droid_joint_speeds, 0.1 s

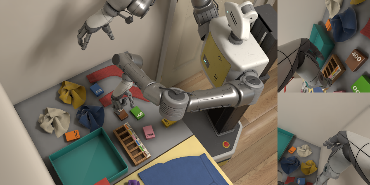R joints 154 40 -132 82 132 -56 48, 677 -82 483, 0 0 -100, 100 0 0, 104, tips 9 -10 133, 25 112 135, 7 113 135, -11 113 131. L joints 103 26 -89 85 -112 107 -104, 600 49 116, -16 55 -82, -97 -24 3, 39, tips 12 -13 134, 16 -88 136, 7 -47 80, -11 -44 71. Torso joints 580. Base. Camera 873 760 1504, -22 -47 -85, -94 34 6

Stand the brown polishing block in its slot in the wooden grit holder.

[0.00, 0.00, 0.00, 0.01, 0.00, 0.01, 0.00, 0.00, 0.000, 0.000, 0.000, 0.000, 0.000, 0.000, 0.000, 0.000, 0.000, 0.000, 0.000, 0.000, 0.20, -0.87, -0.76, -1.04, 0.42, -0.19, -0.17, 0.61, 0.000, 0.000, 0.000, 0.000, 0.000, 0.000, 0.000, 0.000, 0.000, 0.000, 0.000, 0.000, 0.002, 0.000, 0.000, 0.00]
